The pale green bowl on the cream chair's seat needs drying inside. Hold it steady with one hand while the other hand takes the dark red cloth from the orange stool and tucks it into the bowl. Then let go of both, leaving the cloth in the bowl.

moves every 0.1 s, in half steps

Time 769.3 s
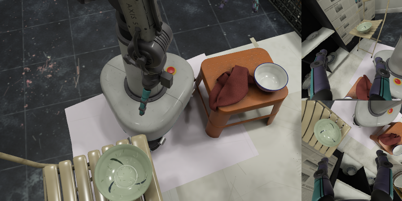C561 R494629332500600500551500586083t500450596i508549597m492549597e481532340 L549635403465542416424541551083t500550596i508451597m492451597e564570468

hold
R497504496500502498500t500504500i500496500m500496500 L498506502504500501500t500496500i500504500m500504500
R491510493501508496500t500507500i500493500m500493500 L495516505511500504500t500494502i500504502m500504502
R484518488503514492500t500510500i500490500m500490500 L493530507519498507500t500481504i500515504m500515504
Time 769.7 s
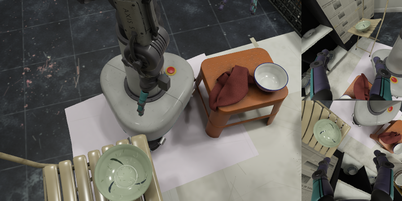C561 R493630331502600501554498584077t500455596i508543597m492543597e481533339 L549638403465546418424536553081t500545597i508454598m492454598e564570467

R481524483502518488500t500510500i500490500m500490500 L491542509525496508500t500499499i500502499m500502499
R477530479504520485500t500509500i500490500m500490500 L490550514530496510500t500494501i500505501m500505501
R474534475504524483500t500507500i500490500m500490500 L490554516534494511500t500480500i500515501m500515501
R472534474503526481500t500506500i500496500m500496500 L490556516536490509500t500504499i500496499m500496499
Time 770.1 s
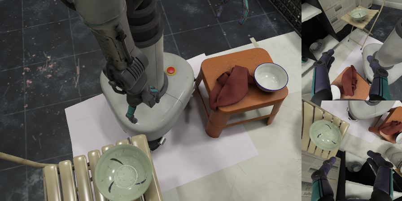C561 R488637326514599502567489573054t500466597i508532597m492532597e475539329 L547650406464561429419517556053t500530599i508466600m492466600e566573461

R470534476505526481500t500505500i500496500m500496500 L492556515535488507500t500494500i500505500m500505500
R471534478505526481500t500499500i500496499m500496499 L494556517533486507500t500515497i500490497m500490497
R471532478504526483500t500513499i500485498m500485498 L496556517533482505500t500510497
R469528480504526483500t500499500i500499500m500499500 L498556514533480501500
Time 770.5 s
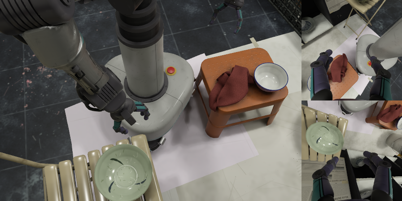C561 R481645321528596501578476558039t500473597i508523596m492523596e461548320 L546662410468576443412500548073t500542597i508458598m492458598e567579458

R469526482503528481500t500501499 L498556512530478500500i500496499m500496499
R469524484503528481500t500499500i500504501m500504501 L498552512526474498500
R470522486506526483500t500500499i500503500m500503500 L504548514524472497500
R468522489506526483500e434536506 L508546513521470495500
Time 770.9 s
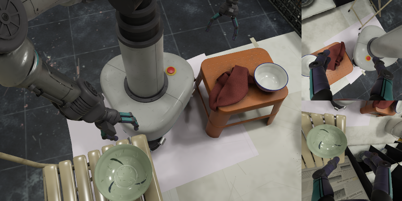C561 R475650318541591498584463541045t500472596i508528597m492528597e443556318 L546674413479586454405493530078t500545596i508456597m492456597e563594469

R468520489504526483500t500499500e464526503 L509544507519468493500
R468516491503526481500e480520501 L509542505515464492500
R469512494505526481500e490516497 L506538501511464490500
R469510496505526481500e499516494 L504532499507464491500
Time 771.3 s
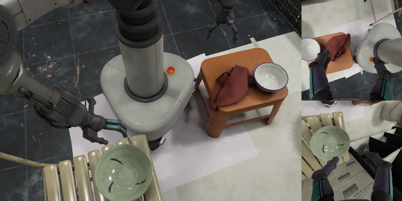C561 R468653316552585491584451522047t500471596i508528597m492528597e437561318 L548683414496592460400497503078t500545596i508456597m492456597e558605472

R467508497504526483500e497516496 L506530499503464492500
R467506499506526483500e497518496 L504526497499464490500
R468504501505526481500e505520491 L503522495497464490500
R466502503503526481500e505520491 L503518495495464493500
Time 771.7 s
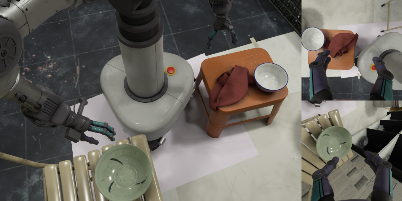C561 R461654316561578483579439504047t500471596i508529597m492529597e437565317 L549688413513591460403503475078t500545596i508456597m492456597e552614473

R466500505504528483500e501522494 L503516495493464493500
R466496505504528483500e497522496 L501514496491464491500
R467494507503526481500e495522497 L501512496489464492500
R465494509505526481500 L501508496485466492500
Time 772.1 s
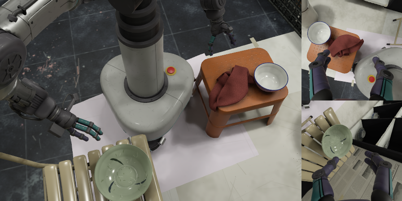C561 R454653317566570472569429487047t500471596i508529597m492529597e437570316 L550691412530587459414506450078t500545596i508456597m492456597e546620474

R465494509506526483500 L499506496485466494500
R469492509504524483500 L499504496485468494500
R471492508504522483500 L500504498483470494500
R475494508502520488500 L500502500485476496500
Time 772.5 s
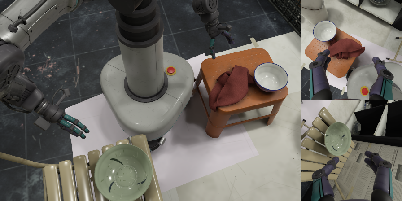C561 R447652319569562463556422473047t500471596i508529597m492529597e434574316 L550692412543580458428502431078t500545596i508456597m492456597e540625474

R482496505503514492500 L498500498490482497500
R490498501501508494500 L498500498493488497500
L500500500
hold
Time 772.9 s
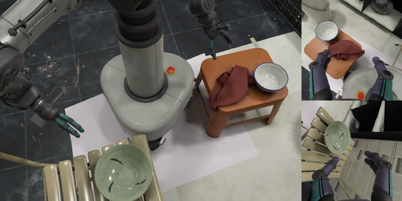C561 R445651319569560459552420470047t500471596i508529597m492529597e433576317 L550692411547578458433500426078t500545596i508456597m492456597e537627474

hold
hold
R500504500 L500504500
R500514500e500514500 L500514500e496518503
R500528500e502528500 L500528500e497534505
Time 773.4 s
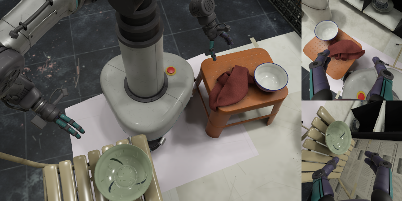C561 R445654319569560459552420470047t500471596i508529597m492529597e433578317 L550695411547578458433500426078t500545596i508456597m492456597e537628474

R500540500e502540500 L500540500e500542502
R500550500e498548500 L500550500e497546496
R500552500e496550501 L498552500e497546494
R500546502e498544500 L498546500e500542498
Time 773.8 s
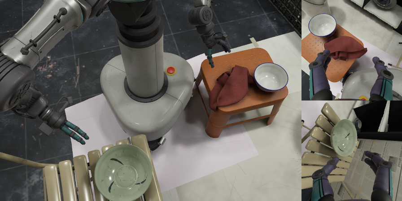C561 R445665319569560459552420470047t500471596i508529597m492529597e432588317 L550705411547578458433500426078t500545596i508456597m492456597e536638474

R500540502e500540500 L500540500e500540500
R500538500e500538500 L500538500e500540500
R500538500e502538500 L500538500e500540502
R500542500e500542500 L500542500e500542500
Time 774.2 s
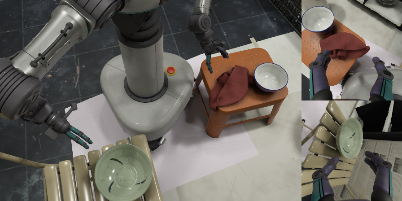C561 R445673319569560459552420470047t500471596i508529597m492529597e432597317 L550714411547578458433500426078t500545596i508456597m492456597e536647474

R500540500e500540500 L500542500e500542500
R500538500e502540500 L500540500e500540502
R500536500e502538500 L502536502e501538504
R500528500e506530497 L500528500e503536506
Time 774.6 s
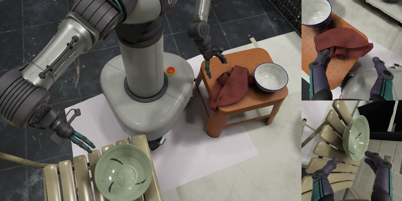C561 R445682319569560459552420470047t500471596i508529597m492529597e432606317 L550723412547578458433500426078t500545596i508456597m492456597e536656474

R500514500 L500514500e503520504
hold
hold
hold
hold
